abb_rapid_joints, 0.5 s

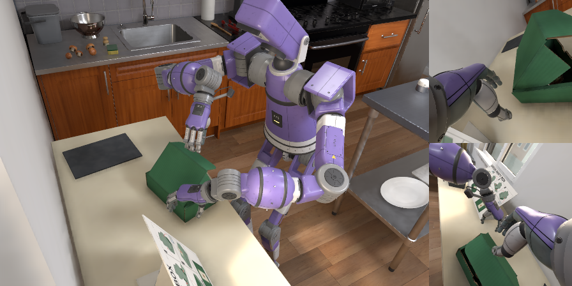R joints 97 37 -63 130 56 -86 54, 443 -17 1095, 9 7 -99, 86 49 11, 37, tips 15 21 125, 21 73 126, 4 73 125, -12 73 122. L joints 83 39 -63 87 86 -52 -27, 569 71 949, 8 -15 -99, -45 88 -17, 68, tips 15 -5 125, 21 -88 126, 4 -88 125, -12 -89 122. Torso joints 460. Base. Camera 1028 643 1772, -56 -57 -60, -73 68 5
T_ROB_R: MoveAbsJ [97.3,37.5,-62.5,129.8,56.0,-86.4,54.3], vmax, fine, tool0;
T_ROB_R: g_MoveTo 36.7;
T_ROB_R: Set_thumb [14.9,21.1,124.6];
T_ROB_R: Set_index [21.0,72.9,125.6];
T_ROB_R: Set_middle [4.1,72.7,125.1];
T_ROB_R: Set_ring [-12.4,73.2,121.9];
T_ROB_L: MoveAbsJ [82.8,39.1,-63.2,87.0,86.4,-52.2,-27.1], vmax, fine, tool0;
T_ROB_L: g_MoveTo 68.1;
T_ROB_L: Set_thumb [14.8,-5.1,124.6];
T_ROB_L: Set_index [21.0,-88.2,125.7];
T_ROB_L: Set_middle [3.9,-88.3,125.2];
T_ROB_L: Set_ring [-12.3,-89.2,121.8];
Set_torso [459.9];
Set_base [0.0,0.0,0.0];

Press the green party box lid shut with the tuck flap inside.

T_ROB_R: MoveAbsJ [96.1,32.2,-68.1,129.1,48.3,-92.4,61.2], vmax, fine, tool0;
T_ROB_R: g_MoveTo 36.1;
T_ROB_R: Set_thumb [14.9,21.6,124.3];
T_ROB_R: Set_index [20.9,72.8,125.2];
T_ROB_R: Set_ring [-12.4,73.1,121.9];
T_ROB_L: MoveAbsJ [82.6,39.2,-63.2,87.2,86.3,-51.9,-27.2], vmax, fine, tool0;
T_ROB_L: g_MoveTo 68.5;
T_ROB_L: Set_thumb [14.6,-4.8,124.6];
T_ROB_L: Set_index [21.1,-88.4,125.7];
T_ROB_L: Set_middle [3.9,-88.4,125.2];
T_ROB_L: Set_ring [-12.3,-89.4,121.8];
Set_base [0.0,0.1,0.0];
